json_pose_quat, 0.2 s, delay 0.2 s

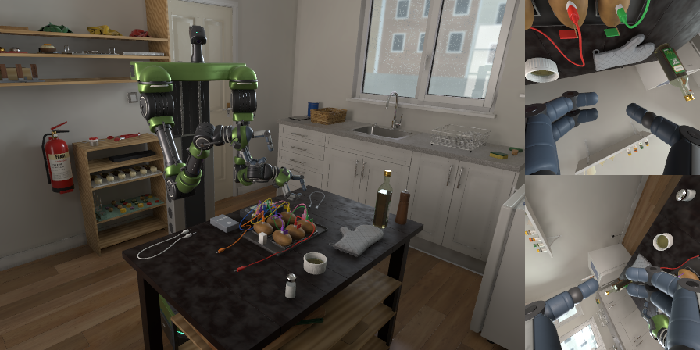R 672 -33 1223, 56 64 -52, -39 -36 -85, 34, tips 0 -26 129, 12 24 131, -12 25 131. L 542 253 979, 67 49 -56, -31 87 39, 34, tips 0 26 130, 12 -26 130, -12 -25 131. Base. Camera 1618 -720 1549, -78 54 -32, 57 82 2
{"right": {"position": [0.672, -0.033, 1.223], "rotation": [0.462, -0.808, 0.330, -0.157], "gripper": 0.034, "thumb": [0.000, -0.026, 0.129], "index": [0.012, 0.024, 0.131], "middle": [-0.012, 0.025, 0.131]}, "left": {"position": [0.542, 0.253, 0.979], "rotation": [0.398, -0.062, 0.881, 0.247], "gripper": 0.034, "thumb": [0.000, 0.026, 0.130], "index": [0.012, -0.026, 0.130], "middle": [-0.012, -0.025, 0.131]}, "base": [0.000, 0.000, 0.000]}

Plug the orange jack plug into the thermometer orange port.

{"right": {"index": [0.012, 0.024, 0.130], "middle": [-0.012, 0.026, 0.131]}, "left": {"position": [0.540, 0.247, 0.984], "rotation": [0.404, -0.020, 0.878, 0.255], "index": [0.012, -0.026, 0.131]}}
